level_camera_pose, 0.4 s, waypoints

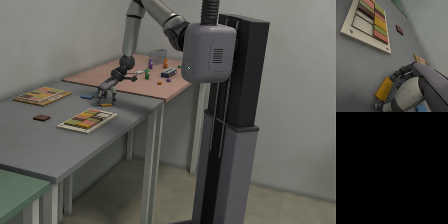R -219 591 1921, 0 100 0, -86 0 -51, 35, tips 13 7 104, 13 73 105, 5 36 62, -8 34 55. Base. Camera 605, 3 30 95, 100 -9 0
R445648730500600500414500449035t500500500i500500500m500500500r500500500 B500500500

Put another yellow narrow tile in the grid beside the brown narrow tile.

R445648730500600500414500449014t500508500i500490500
